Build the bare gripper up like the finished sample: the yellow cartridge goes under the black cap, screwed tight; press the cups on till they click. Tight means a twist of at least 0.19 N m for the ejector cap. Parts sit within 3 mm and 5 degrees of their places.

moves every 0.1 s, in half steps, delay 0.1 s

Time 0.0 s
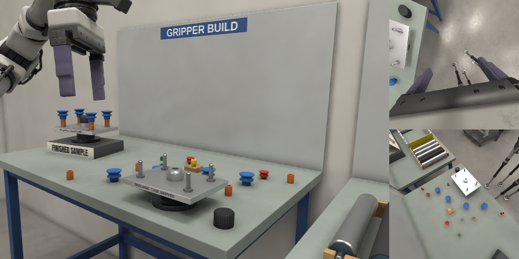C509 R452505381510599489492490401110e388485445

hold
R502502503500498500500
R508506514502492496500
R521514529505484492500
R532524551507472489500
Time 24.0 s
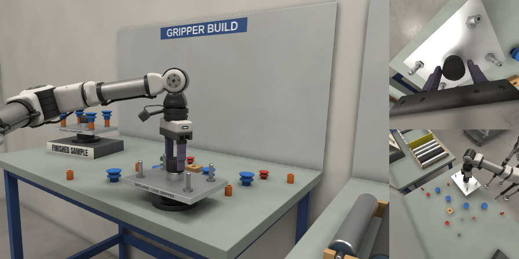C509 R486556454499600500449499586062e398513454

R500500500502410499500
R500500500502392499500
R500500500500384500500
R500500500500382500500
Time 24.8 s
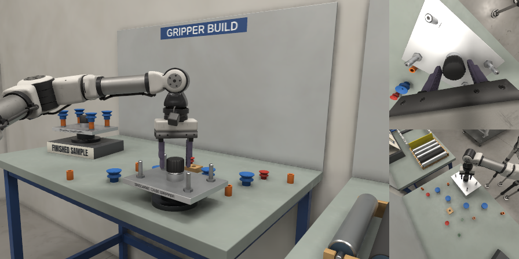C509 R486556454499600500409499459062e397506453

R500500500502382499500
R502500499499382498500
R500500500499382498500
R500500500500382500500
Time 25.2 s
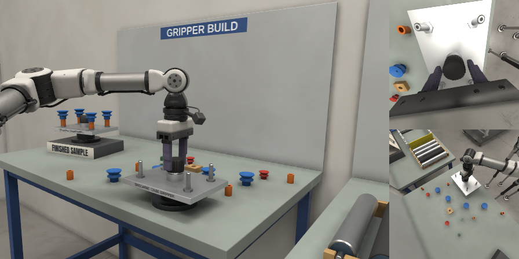C509 R486556454499600500469500405062e397501451

R500500500500382500500
R500500500502382499500e500498500
R500500500502382499500
R500500500501382497500e500498500
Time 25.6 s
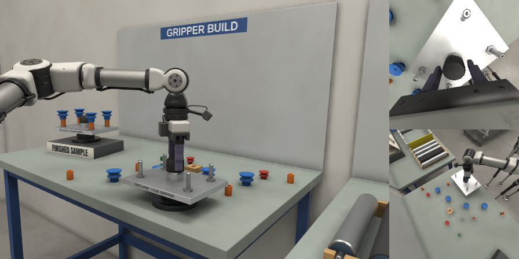C509 R486556454499600501549501413062e397498450

R500498500500382500500e498502501
R500500500500382500500
R500502500500382500500e501504502
R500500500502382499500e498506501
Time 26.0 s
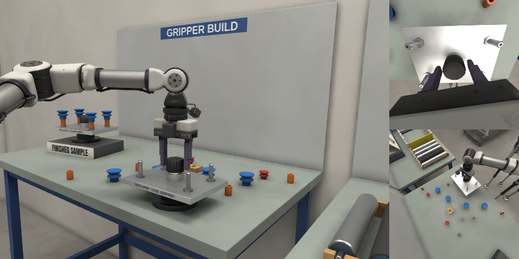C509 R486556454499600500597501476062e397498450

R500500500501382497500
R500500500500384500500e499496498
R500498500500388500500e499506503
R500500500500402500500
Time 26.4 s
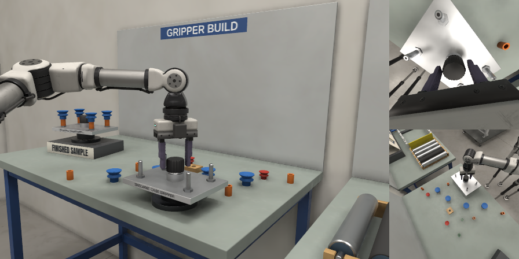C509 R486556454499600500584501555062e397498450

R500500500500438500500
R500500500500474500500
hold
R500500500500500500460
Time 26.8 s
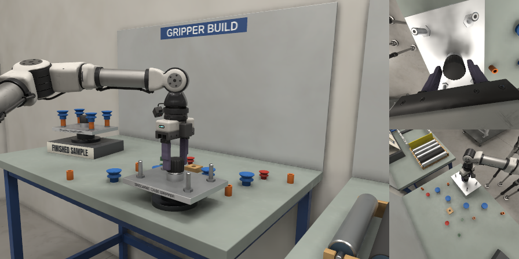C509 R486556454499600501558500582062e397497450

R500500500500502500460
R500500500500502500460
hold
R500500500500500500460
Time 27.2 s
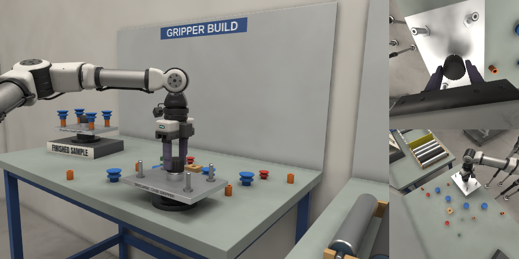C509 R486556454499600500558500581048e397497450

R500500500500500500490
R500500500500504500490
R500500500500530500490
R500500500500560500500
R500500500500590500500
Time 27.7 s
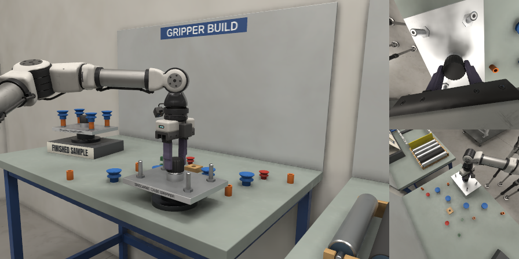C509 R486556454499600501568500573048e397499451

R500500500500608500500
R500500500500616500500
R500500500500618500500
R500500500501620502500e505530508
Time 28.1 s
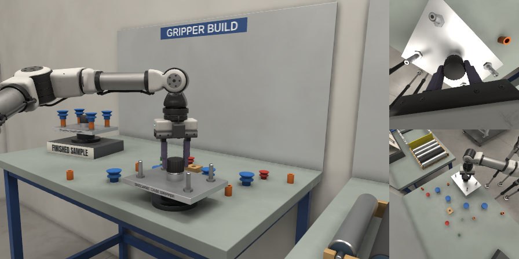C509 R486556454499600501600501507048e396503452

R500500500501620502500
R500500500499618503500
R500500500499618503500
R500500500499618503500
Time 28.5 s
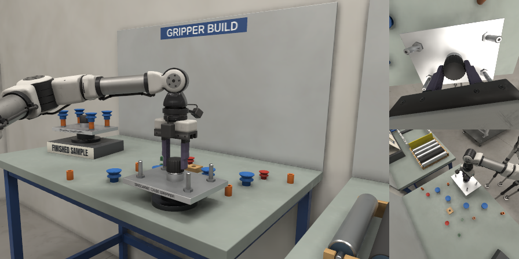C509 R486556454500600500573501431048e397509453

R500500500501620502500
R500500500501620502500
R500500500501620502500
R500500500501618502500
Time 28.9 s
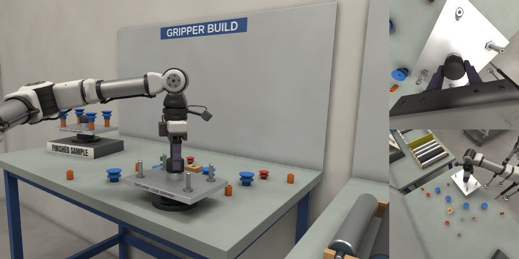C509 R486556454500600500498500400048e398512454

R500500500501618502500e503490498
R500500500501618502500
R500500500501620502500
R500500500501620502500
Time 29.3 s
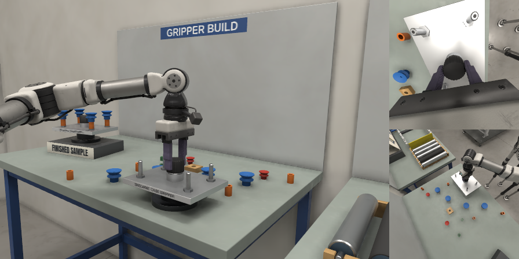C509 R486556454499600500425499433048e398513454

R500500500501618502500e503504501
R500500500501618502500e498482497
R500500500501620502500
R500500500500620500500
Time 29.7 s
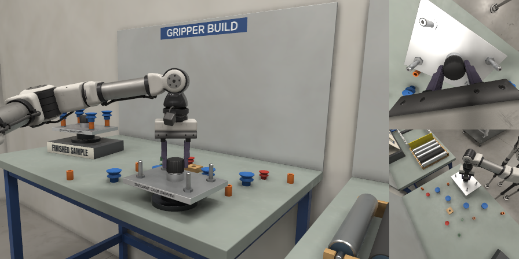C509 R486556454499600500401499510048e398512454

R500500500500618500500
R500500500501612502500
R500500500500598500500
R500500500500562500500
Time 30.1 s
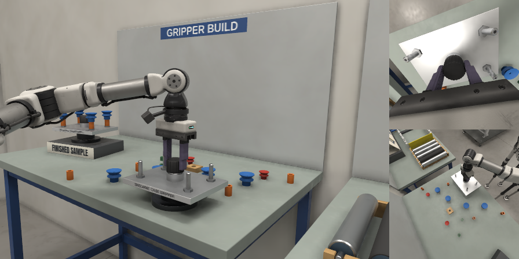C509 R486556454499600500438499579048e398515454

R500500500501526502500
hold
hold
R500500500500500500514
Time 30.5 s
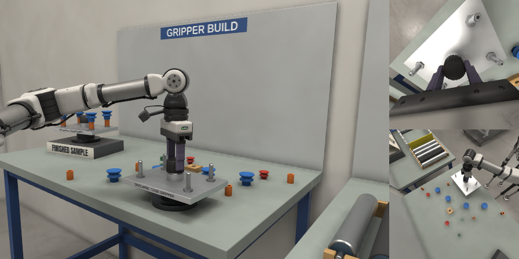C509 R486556454499600500454500589048e398515455

R500500500500500500513
hold
hold
hold
hold
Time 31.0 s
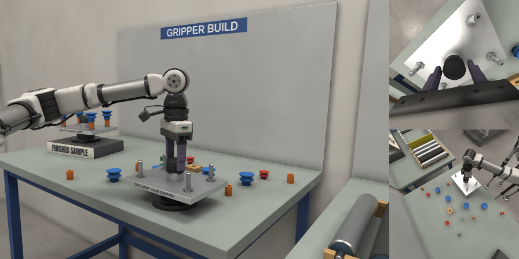C509 R486556454499600500454499589061e398515455

R498500501500494500500
R498500501500470500500
R500500500500440500500
R500500500502410499500
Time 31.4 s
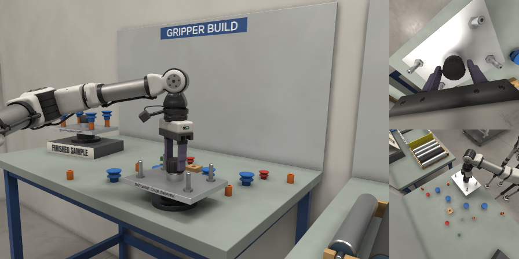C509 R486557454499600500437499578061e398514454

R500500500502392499500
R500500500500384500500
R500500500500382500500
R500500500500382500500
